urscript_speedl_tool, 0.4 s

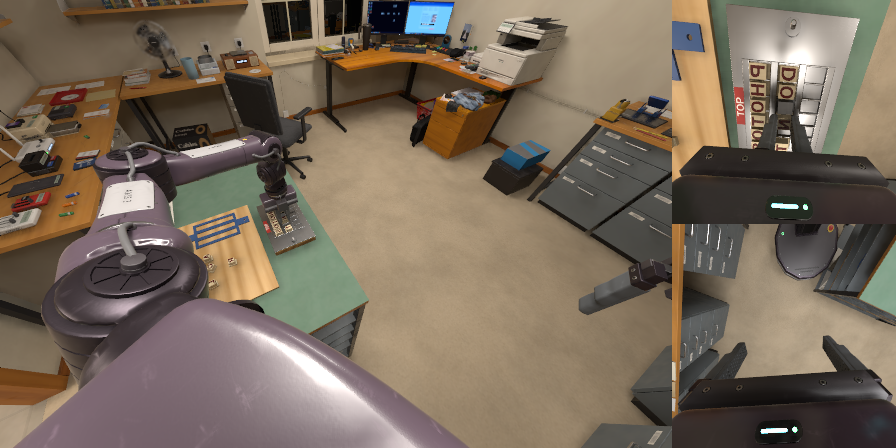R 370 281 69, 0 100 0, -82 0 58, 110. L -189 610 538, 0 100 0, 89 0 46, 18. Base. Head 35 50. Camera 661, 0 77 64, 100 0 0

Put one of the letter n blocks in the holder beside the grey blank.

speedl(in_tool([0.000, 0.000, 0.000, 0.00, 0.00, 0.00]), a=5) # right
rq_move(0) # right
speedl(in_tool([0.001, 0.000, 0.009, 0.00, -0.01, 0.00]), a=5) # left
rq_move(179) # left
set_base([0.000, 0.000, 0.000])
set_head([0.00, 0.00])
